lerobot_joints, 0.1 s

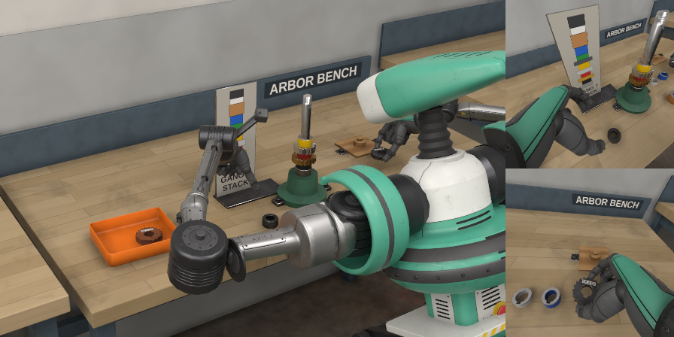R joints 131 89 -112 126 -114 46 -104, 566 -274 50, 17 47 -87, 94 -34 0, 34, tips 15 12 124, 15 78 125, 7 44 69, -10 40 61, -21 40 55. L joints 118 88 -83 129 101 -54 40, 498 192 135, -8 -49 -87, -98 19 -1, 68, tips 15 -5 124, 24 -88 125, 6 -89 125, -10 -40 66, -22 -39 60. Torso joints 77. Base. Camera -769 1017 957, 74 -49 -47, -54 -84 2
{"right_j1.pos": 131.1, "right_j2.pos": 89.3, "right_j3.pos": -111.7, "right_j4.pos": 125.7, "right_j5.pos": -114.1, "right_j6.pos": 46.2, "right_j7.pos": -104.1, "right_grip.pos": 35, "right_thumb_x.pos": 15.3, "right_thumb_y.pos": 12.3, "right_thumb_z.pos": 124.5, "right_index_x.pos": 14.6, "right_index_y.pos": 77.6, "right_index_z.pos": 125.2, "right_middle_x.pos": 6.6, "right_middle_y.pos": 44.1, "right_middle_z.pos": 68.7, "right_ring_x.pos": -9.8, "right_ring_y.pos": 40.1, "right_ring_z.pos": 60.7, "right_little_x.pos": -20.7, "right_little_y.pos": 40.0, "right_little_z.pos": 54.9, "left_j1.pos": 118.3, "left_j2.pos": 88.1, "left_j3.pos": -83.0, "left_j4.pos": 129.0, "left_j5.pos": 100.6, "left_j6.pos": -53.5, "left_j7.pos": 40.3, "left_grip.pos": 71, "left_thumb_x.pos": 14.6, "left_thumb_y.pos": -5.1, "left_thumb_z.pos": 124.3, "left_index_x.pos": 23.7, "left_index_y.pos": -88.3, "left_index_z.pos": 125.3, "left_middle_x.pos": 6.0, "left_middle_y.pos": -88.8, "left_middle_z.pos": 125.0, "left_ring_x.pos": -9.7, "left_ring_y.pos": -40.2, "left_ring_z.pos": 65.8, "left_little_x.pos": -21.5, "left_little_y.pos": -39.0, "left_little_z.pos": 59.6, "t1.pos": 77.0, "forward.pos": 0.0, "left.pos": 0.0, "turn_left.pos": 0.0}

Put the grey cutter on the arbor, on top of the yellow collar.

{"right_j1.pos": 134.0, "right_j2.pos": 86.8, "right_j3.pos": -106.5, "right_j4.pos": 126.5, "right_j5.pos": -107.7, "right_j6.pos": 52.2, "right_j7.pos": -105.4, "right_grip.pos": 20, "right_thumb_x.pos": 17.0, "right_thumb_y.pos": 37.5, "right_thumb_z.pos": 120.4, "right_index_x.pos": 17.3, "right_index_y.pos": 54.7, "right_index_z.pos": 120.3, "right_middle_x.pos": 6.6, "right_middle_y.pos": 44.1, "right_middle_z.pos": 66.1, "right_ring_x.pos": -9.8, "right_ring_y.pos": 40.6, "right_ring_z.pos": 58.0, "right_little_x.pos": -20.8, "right_little_y.pos": 39.8, "right_little_z.pos": 53.1, "left_j1.pos": 118.2, "left_j2.pos": 88.1, "left_j3.pos": -83.1, "left_j4.pos": 128.9, "left_j5.pos": 100.6, "left_j6.pos": -53.5, "left_j7.pos": 40.2, "left_grip.pos": 71, "left_thumb_x.pos": 14.7, "left_thumb_y.pos": -5.2, "left_thumb_z.pos": 124.3, "left_index_x.pos": 23.7, "left_index_y.pos": -88.7, "left_index_z.pos": 125.3, "left_middle_x.pos": 6.0, "left_middle_y.pos": -89.2, "left_middle_z.pos": 125.1, "left_ring_x.pos": -9.7, "left_ring_y.pos": -40.2, "left_ring_z.pos": 65.8, "left_little_x.pos": -21.4, "left_little_y.pos": -39.1, "left_little_z.pos": 59.7, "t1.pos": 77.1, "forward.pos": 0.1, "left.pos": -0.1, "turn_left.pos": 0.0}
